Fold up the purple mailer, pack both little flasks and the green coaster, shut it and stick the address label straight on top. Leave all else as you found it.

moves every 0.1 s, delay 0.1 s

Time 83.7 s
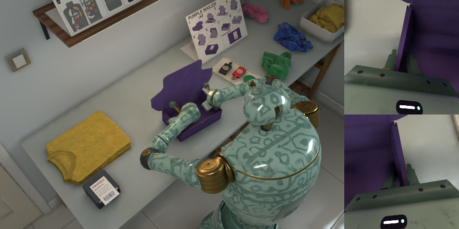C553 R554853528498587549579472554028e625806522 L501854488455587519579529554028e481811421

L489510494491498511505
L489510494491498511505
L489510494491498511505
L489511495492498509505
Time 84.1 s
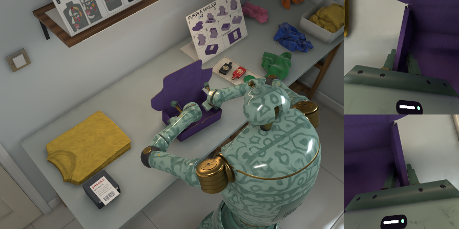C553 R554853528498587549579472555028e625806522 L500854488450585517578535553032e482811423

L489511495493498508505
L489511495494498507505
hold
L490511495495498506505
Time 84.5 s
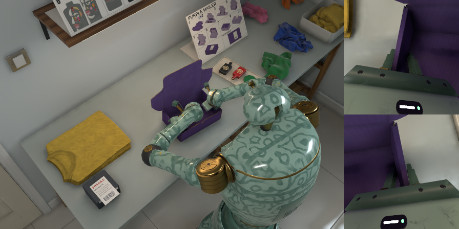C553 R554853528498587549579472554028e625806522 L500854488448584515576538552035e483810424

hold
R508512508502501496508 L490511496495498505508
R507511507 L494508498498498500500
R505510506503501495508 L498506501503499493508
R504509505 L500504502506499490500
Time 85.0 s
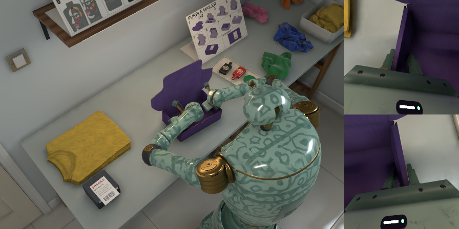C553 R554854528498587549579472555029e625806522 L500854488448584515576538553035e483810424

R503508504502501497500 L501501503508500488497
R502508504 L501500503509501487500
L501499503510501487497
R503508504 L502500503508500490500
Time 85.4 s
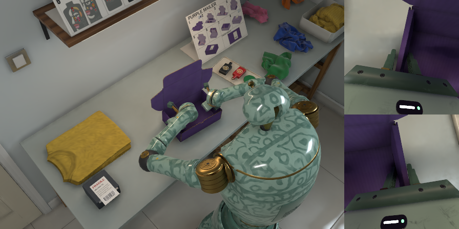C553 R554854528499587549579471554029e624806522 L501854489463590523581518556031e480812418

L501500502504500495497
hold
L500500501500500500497
hold
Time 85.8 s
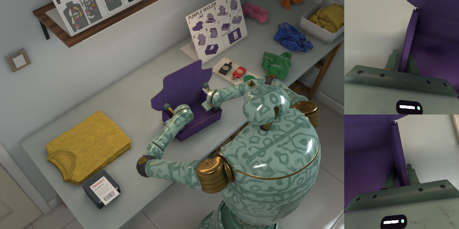C553 R554854528499587549579471554029e624806522 L502854489472591530582507557025e478814413

L500500501500500500497
R500500501500500500500
L500501501500500500497
L500500500
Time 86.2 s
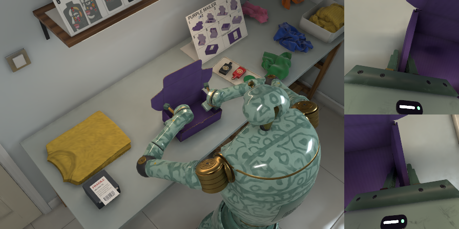C553 R554854528498587549579471554029e625806522 L502854489472591530582507557020e478814413

L500500499500500500497
hold
L500500499500500500497
hold
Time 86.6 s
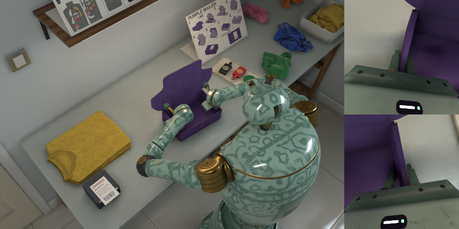C553 R554854529498587548579472555029e625806522 L502854490472591530582506557014e478814413

L501499500503500496500
L501498501505500494497
L501499500503500496500
L500499499501500499497
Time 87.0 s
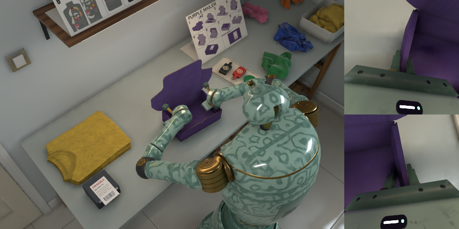C553 R554854529498587548579472555029e625806522 L502854490477591534582500557010e477814411

hold
hold
L500499499500500500500
L500500499499500501500
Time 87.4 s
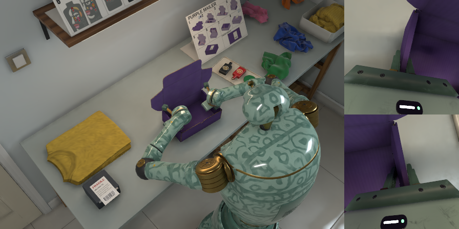C553 R554853528498587548579472555029e625806522 L502854490477591534582499557009e477814410

hold
L499500499
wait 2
L499500499499500502500
L498501498497500504500
L497502498495500507500
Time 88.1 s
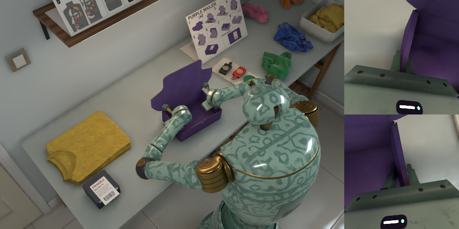C553 R554854528498588548579472555029e625806522 L502854490477591533582500557009e477814411

L496504497493499510500
L495505496492499512500
L495505497491499513497
L494506497490499514500
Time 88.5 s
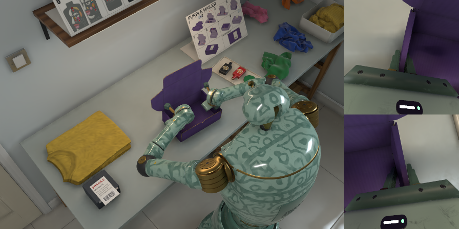C553 R554854528498588548579472555029e625806522 L502854489470591529582509556013e478813414

L494506496489498514496
L494507496489498514496
L494507496490499514496
L495507497491499511496
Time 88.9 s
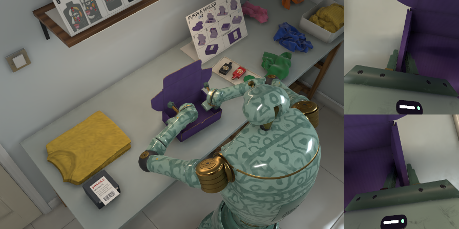C553 R554854528498588548579472555029e625806522 L501854489460589522580523555023e480812419

L496507497493498508496
hold
hold
L498506499499499500497
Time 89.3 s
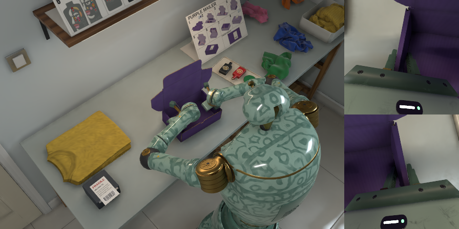C553 R554854528498588548579472555029e625806522 L501854489455587519579528554027e481812421

L499505500503499494500
L500505500505499491500
L501504501507500490497
L501503501508500490500
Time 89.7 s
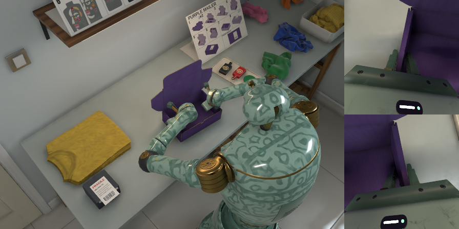C553 R554854528498588548579472555029e625806522 L501854489462590523580520556024e480813417

L500505501507500491500
R501501501 L500506500505501494497
L499506500
L498506499501501500497
